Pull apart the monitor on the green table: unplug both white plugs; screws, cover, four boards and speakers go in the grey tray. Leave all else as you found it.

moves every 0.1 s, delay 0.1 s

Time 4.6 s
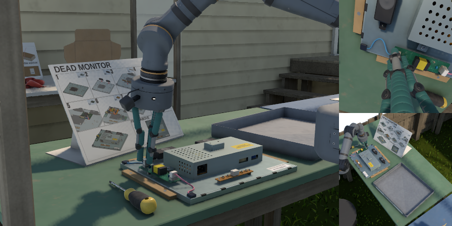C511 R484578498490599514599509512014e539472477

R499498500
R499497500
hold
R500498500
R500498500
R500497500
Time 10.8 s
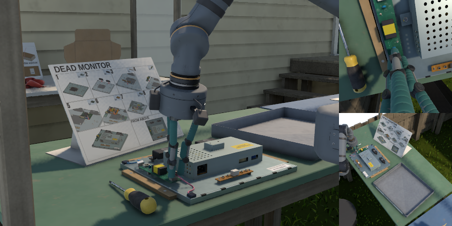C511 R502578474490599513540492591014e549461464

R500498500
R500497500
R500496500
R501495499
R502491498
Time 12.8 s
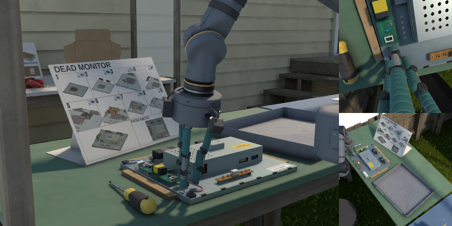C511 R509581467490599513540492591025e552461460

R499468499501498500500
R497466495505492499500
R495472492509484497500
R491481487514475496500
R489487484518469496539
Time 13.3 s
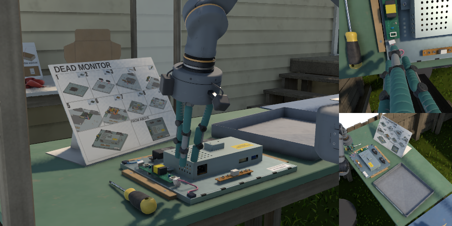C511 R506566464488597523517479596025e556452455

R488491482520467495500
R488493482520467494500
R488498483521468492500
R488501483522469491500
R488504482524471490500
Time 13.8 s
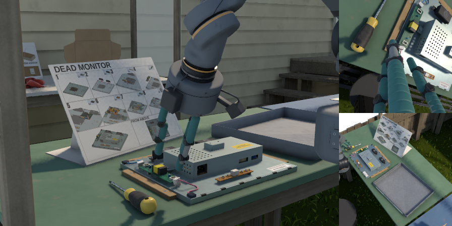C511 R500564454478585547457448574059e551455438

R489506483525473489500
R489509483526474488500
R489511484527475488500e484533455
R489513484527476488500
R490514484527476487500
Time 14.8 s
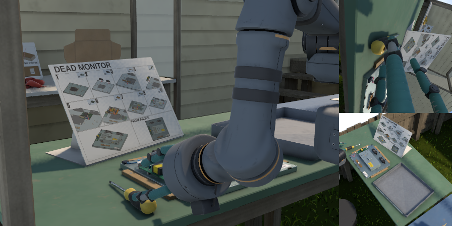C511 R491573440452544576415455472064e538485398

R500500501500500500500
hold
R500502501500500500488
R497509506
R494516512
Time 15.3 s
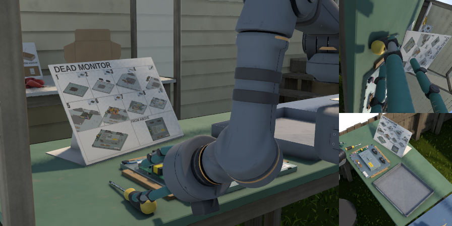C511 R490575441452543576415455472061e537486399

R492518515
R491517514
R492513512
R494509509
R497505506
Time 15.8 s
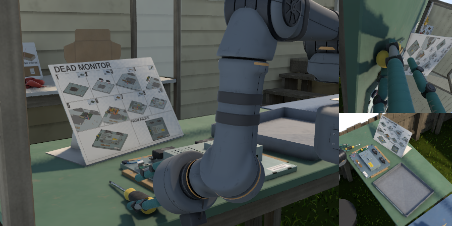C511 R486583448452543576415455472052e532494403

R498502503
hold
hold
R501500500500500500478
hold
R500500500
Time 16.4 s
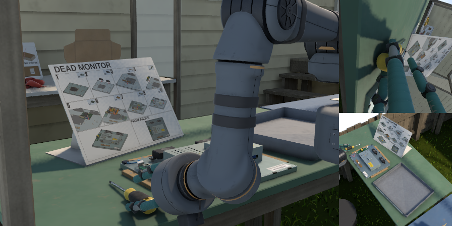C511 R486583449452544576415455472051e532494403

hold
hold
hold
hold
hold
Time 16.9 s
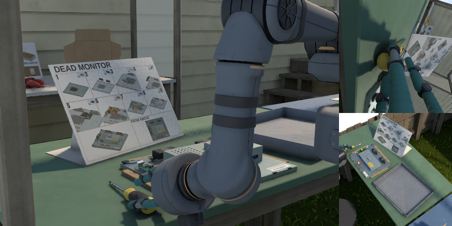C511 R486583449452544576415455472039e532494403

hold
hold
R500484500
R500467501499500501500
R502457504494505504500
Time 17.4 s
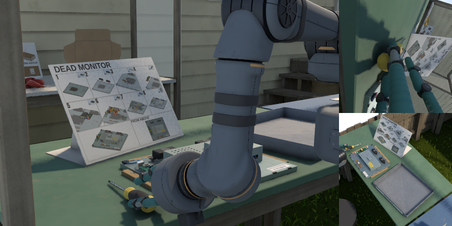C511 R485579448452544576415455472039e533487405

R504454509488511508500
R505453514479518514500
R507454519472525520500
R508455523468529523500
R509456525468531524500
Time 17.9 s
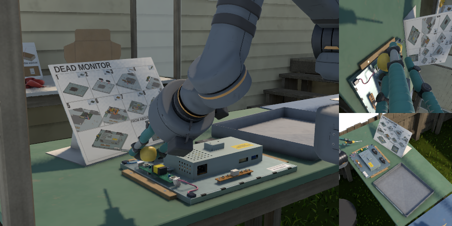C511 R488554455462561569428434519039e546457428

R511461529471534524500
R514467533474538524500
R517474537478541522500
R519480540481543520500
R521482542482544520500
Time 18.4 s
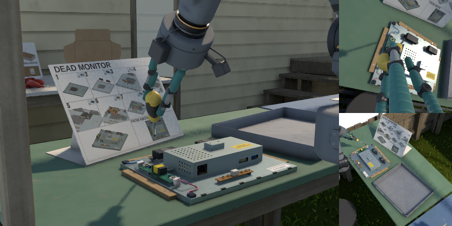C511 R495536473474579555497442582039e562444451

R521482541482544520500
R521481540482544520500
R520481540482544520500
R520481541482544520500
R520482540483544519500
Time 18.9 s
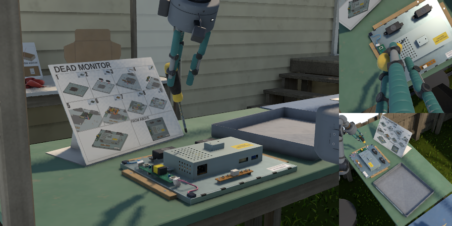C511 R506526495484590541578486561039e576440465

R524487538487546517500
R528492536491548514500
R533500532497551509490e505505510
R537506528500553504500
R538509525502554502500
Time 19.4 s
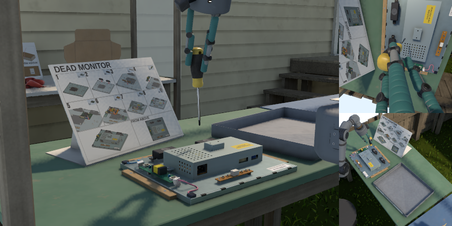C511 R522521515495593535595516473038e581441473

R538510524502554501500
R539511524502554499500
R539512523502553499500
R533515519502546500500
R527518515502537500500
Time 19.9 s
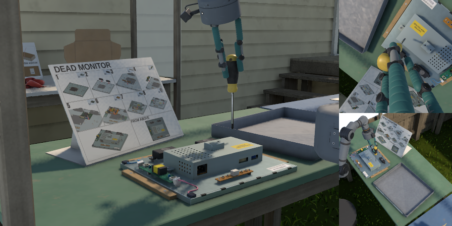C511 R543527528527593526527518406038e574447484

R516521509502521499500
R507521503501509500500
R501513500
hold
hold
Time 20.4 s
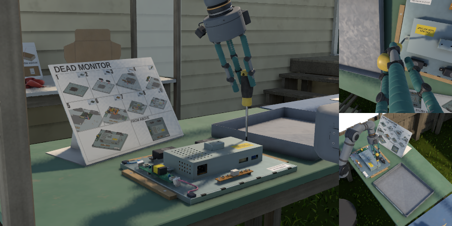C511 R549537531534592519500520402038e572450488

hold
R498506501
R496511501
R497510501
R498506501500500500500
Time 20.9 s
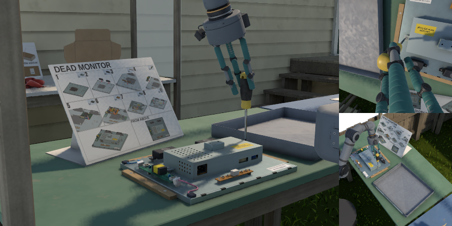C511 R548540532534592519500520402038e571452489

R500504500
R501503500
R501503500
R501503500
R501503499e500505501
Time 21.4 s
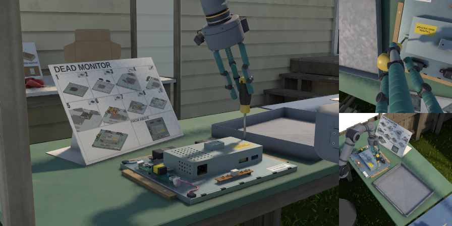C511 R548542532534592519500520402038e570453489

R501503499
R501503499
R501504500
hold
hold
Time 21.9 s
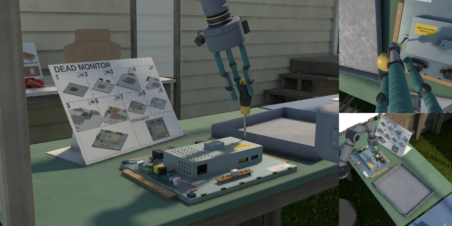C511 R548542532534592519500521402038e571454489

R501503500497500505500
R502502499495500510500
R503502498493500512500
R501502498491500512500
R499502498490500512500
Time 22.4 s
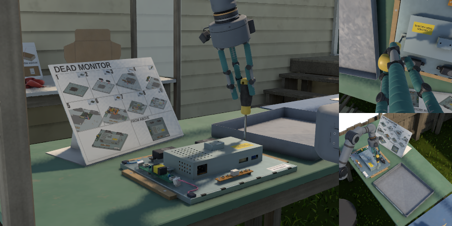C511 R549542532522596515498516401038e580451490

R499502498491500511500
R499502498491500511500
R499502498492500511500
R499502498494501508500
R499503498
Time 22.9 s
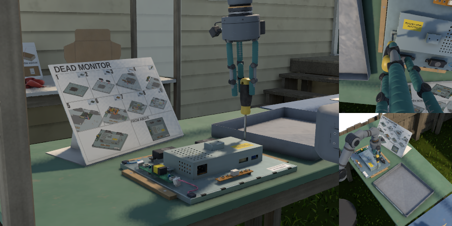C511 R549541532504600503497503400038e588449492

hold
hold
R502503500497475501500
R505502502496450502500
R506502501497441501500
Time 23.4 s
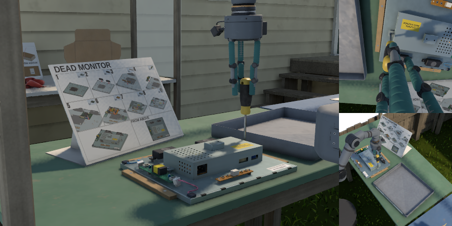C511 R550541532502600501522501402038e589449493

R504502499499441500500
R503503499500440499500
R503503500500440499500e502502499
R503503501500440500500
R504503502500441500500
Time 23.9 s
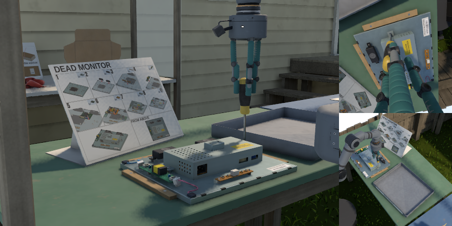C511 R552541532501600500597499477038e591448492

R503503502501441500500
R502503503501441500500
R501503503501440500500
R501503504501440500500
R500503504501440500500
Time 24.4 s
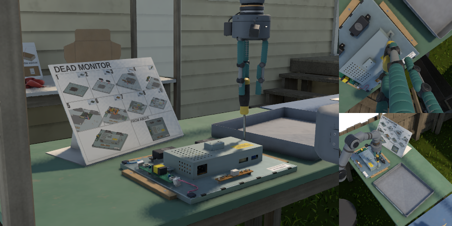C511 R553541532500600501564500577038e592447492

R499503505500441500500
R498502504501440500500e500503502
R498502504501440500500e501503501
R498503503501441501500e500503502
R497503503501445501500
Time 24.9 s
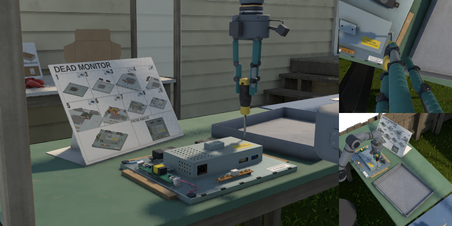C511 R553541534500600500458500591037e592448494

R497503502501465500500
hold
hold
hold
R500499500500524501500
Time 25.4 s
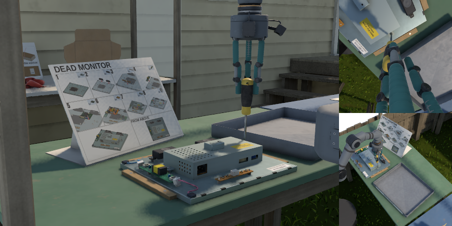C511 R553541535500600500425500566037e591449494

R501495499500549501500
R501495498501558501500
R502497497501559501500
R501499497500559500500
R500500497499559500500e500502500
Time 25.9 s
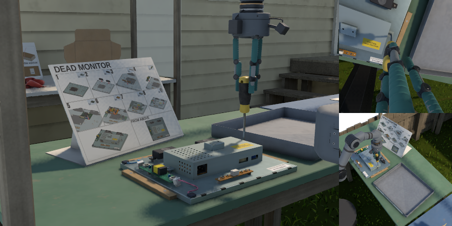C511 R553539534499600501507499600037e592447492

R499500498499559500500
R499500498500559501500
R498499498500559501500
R497499498500559500500
R497500499500558500500e499503500
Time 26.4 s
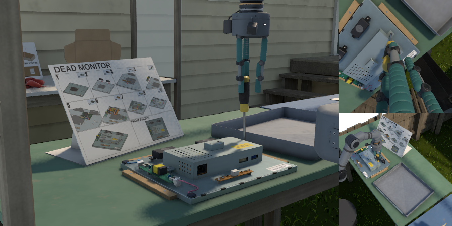C511 R553539532500600500593500537037e591447492

R498501499500558500500
R499500500500559500500
R497499500500559500500
R497500501500558500500
R498500502501559500500
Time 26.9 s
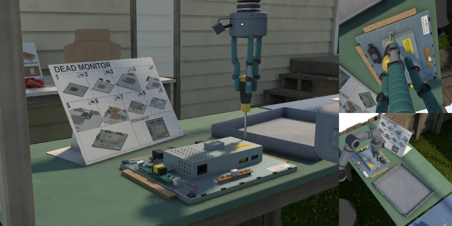C511 R551539532501600499574499433037e590448493

R499500502501559500500e500504501
R499500502500558500500
R499500502500559501500
R499499503500559501500
R501499503500559500500
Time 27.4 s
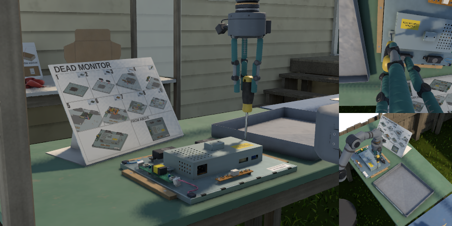C511 R550540534500600499472499404037e590449493

R501500502500555500500
R501500501500534500500
R501500500500511499500
R500500500500502499500
hold
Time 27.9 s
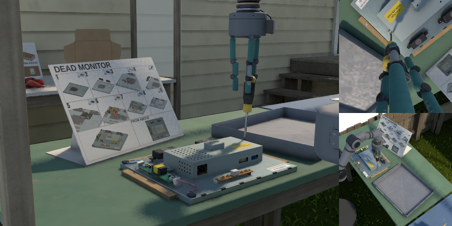C511 R551540534500600499420500440037e590449494

hold
R501500500
hold
R501503500
R500506500500496500500
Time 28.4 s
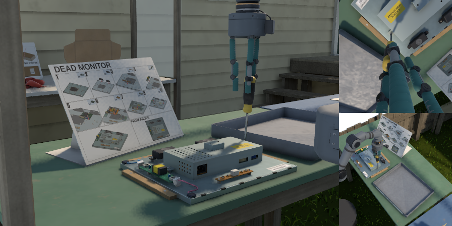C511 R551540534500600500420500440037e590449494

R500505499500476500500
R499502498500453500500e501503499
R499502497500443500500
R500502497500441500500
R501502497499441500500
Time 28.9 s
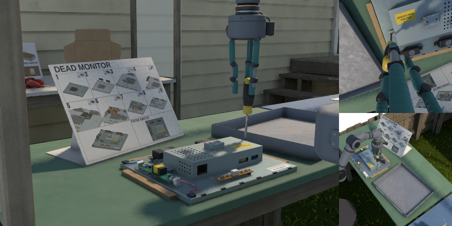C511 R551541533500600500477500403037e590449493

R501502498499441500500
R502502498500441499500
R502502498500440499500
R503502498500440499500
R503502499499440499500
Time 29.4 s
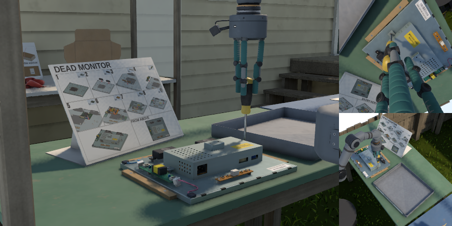C511 R551541532500600500577500436037e591448492

R503502500499440499500e501502501
R503502501500441499500
R504502501500441500500
R503502502500441499500
R502502502500440499500
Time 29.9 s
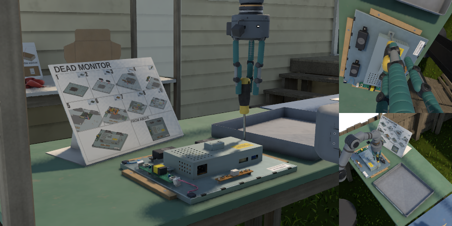C511 R553541532499600500591501542037e592447492

R501502503500440499500
R501502503501440499500
R501502503501441500500e501502501
R500502503500440500500
R499502503501440500500
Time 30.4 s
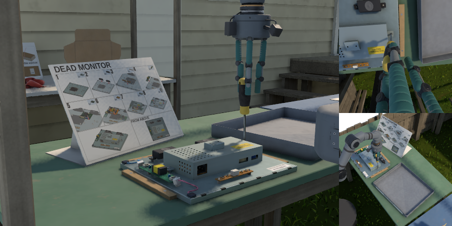C511 R554541534499600500502500600037e592448493

R498502502501441500500
R498502502501445500500
R498502502500466500500
R499502501500487500500
hold
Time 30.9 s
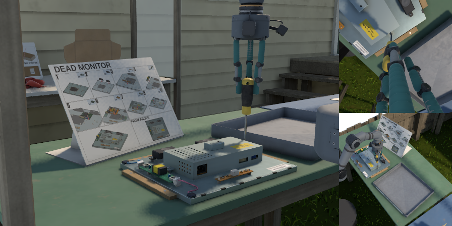C511 R553541535500600500426500567037e591448494

hold
R501498500500524500500
R501495499500549500500e504500497
R501495498500559500500e505500496
R501497497500559500500e503500497
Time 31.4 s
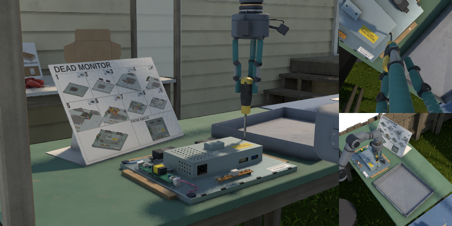C511 R553540534500600500464500593037e592448493

R500499497500558500500
R499500498500559500500
R499500498500559500500
R500500498500558501500
R499500498500558501500
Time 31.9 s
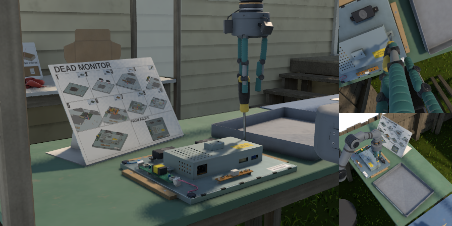C511 R553539533501600500568499574037e592447492

R498500498500559500500
R497500499500559500500
R498500499500559500500e500505501
R498499500500558500500
R498499500500559501500
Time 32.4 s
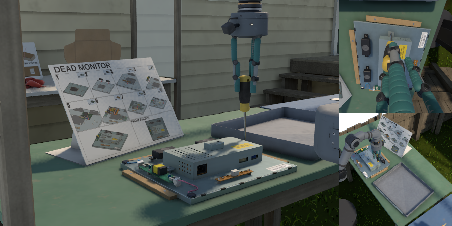C511 R552539532501600500596499471037e591448492

R498500501500559501500
R498500501500559500500
R498500502500558500500
R499500502500559500500
R500500502500559500500
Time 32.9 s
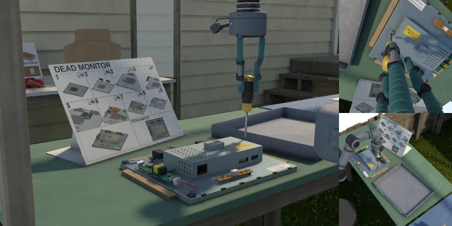C511 R551539533500600499516499401037e591448493

R500500503500559500500
R500500503500558500500e502504501
R501499502500554500500
R501499500500534500500
R500500500500512500500
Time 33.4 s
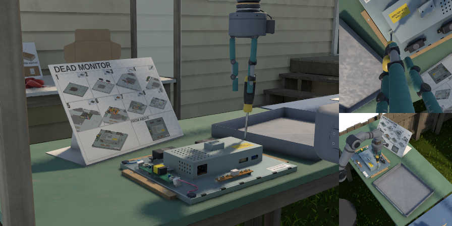C511 R551539534499600500423499436037e591449493

hold
hold
R501503500
R501506500500497499500
R499505499500476499500
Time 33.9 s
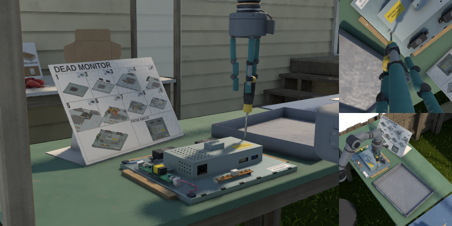C511 R551540534500600500420499440037e591449494

R499502498500453500500
R499502498500443500500
R500502498500440500500
R500502498500440500500
R501502498500441500500
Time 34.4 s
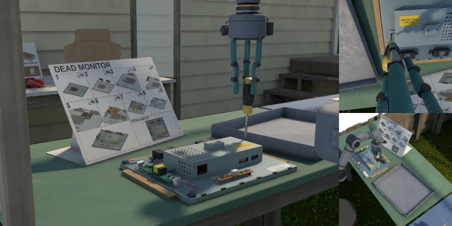C511 R551541533500600500499500400037e590448493

R502502498500440500500
R502502498500440500500e503502499
R502502499500441499500
R503502500500440499500
R503502500500441499500
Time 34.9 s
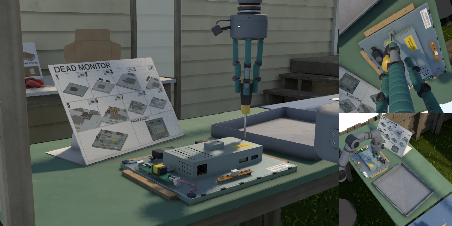C511 R552541532500600501590500455037e591448492

R503502501500441499500
R503502501500440499500
R503502502500440499500
R502502502500441499500
R501502503500441499500e500504502
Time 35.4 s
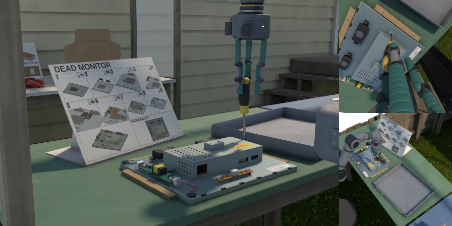C511 R553541533499600500579501561037e592447492

R501502503500440499500
R501502503501440500500
R500502502501441500500
R499502503501441499500
R498502503501440499500
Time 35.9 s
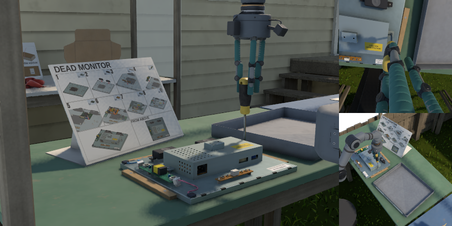C511 R553541534499600500480500598037e592448493

R498502502500444500500
R499502501501465500500
R500502500501488500500
R500502501
hold
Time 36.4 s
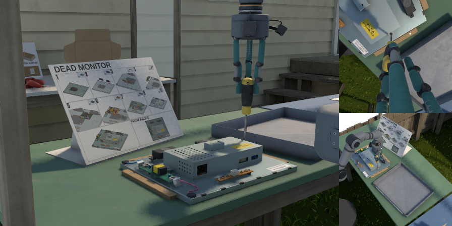C511 R553541534500600500425500566037e591448493

R500501501500504500500
R501498500500525500500
R501495499500547500500e504500497
R501495498500556500500e504500497
R501497497500558500500e502500498
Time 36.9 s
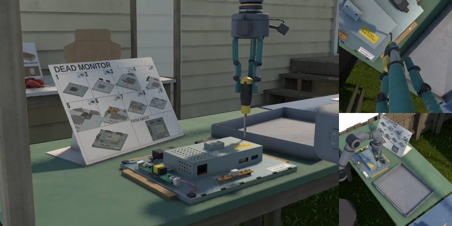C511 R553539534500600500464500593037e592448493

R500499498500559500500
R499500498500558500500
R499500498500559501500
R499500498500558501500
R499500498500558500500
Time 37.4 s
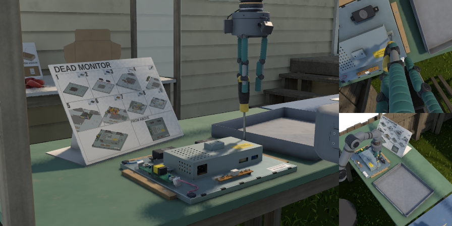C511 R553539533500600500568500574037e592447492

R499500499500559500500
R498500499500559500500e500503500
R498500499500559501500
R498500500500559501500
R498499501500559501500
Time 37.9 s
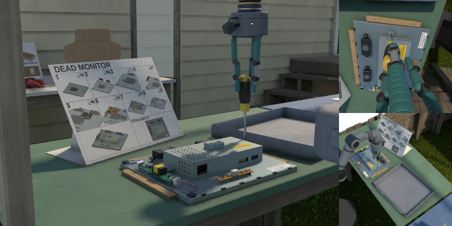C511 R552539532500600500596500472037e592447492

R498500501500559500500
R498500501500559500500
R499500502500560500500
R499499502500559500500e500505502
R500499502500559500500
